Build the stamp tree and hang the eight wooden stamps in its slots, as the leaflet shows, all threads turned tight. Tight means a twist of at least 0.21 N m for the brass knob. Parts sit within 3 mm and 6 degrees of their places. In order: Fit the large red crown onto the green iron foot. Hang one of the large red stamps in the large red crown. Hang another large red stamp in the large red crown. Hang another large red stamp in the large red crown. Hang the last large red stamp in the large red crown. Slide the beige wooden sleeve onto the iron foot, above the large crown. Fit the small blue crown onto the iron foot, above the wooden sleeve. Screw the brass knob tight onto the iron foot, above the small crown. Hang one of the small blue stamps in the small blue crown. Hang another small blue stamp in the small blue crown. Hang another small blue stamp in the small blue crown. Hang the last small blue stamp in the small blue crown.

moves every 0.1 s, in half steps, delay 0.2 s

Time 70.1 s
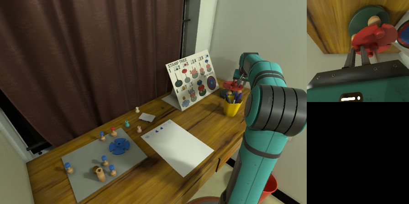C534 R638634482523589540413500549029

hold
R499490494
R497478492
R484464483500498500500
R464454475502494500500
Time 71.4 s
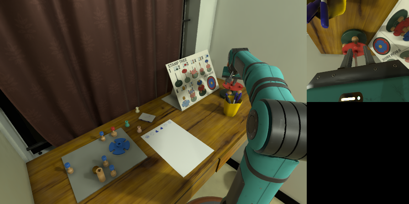C534 R608623468518588545407501537032

R358492436502480502500
R358494436502480502500
R356496436502480502500
R356500434502480502500
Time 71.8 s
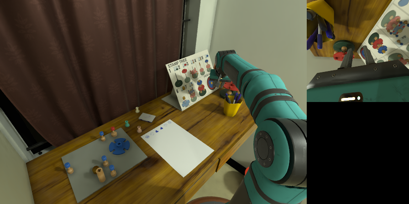C534 R586621459514587547404501527032

R356500434502480500500
R356500436502480502500
R358502436500480502500
R358502436500480502500
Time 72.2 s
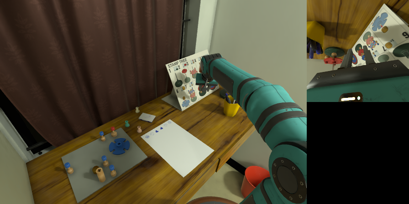C534 R566622450510586549402501518032

R358504436500480502500
R356504436502480502500
R356504436502480502500
R356506436502480502500
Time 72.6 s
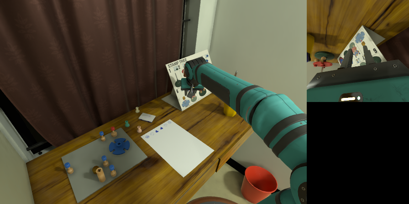C534 R543622441504586551400501507032

R356506434500480502500
R356506436500480502500
R356506436500480502500
R356508436500480502500
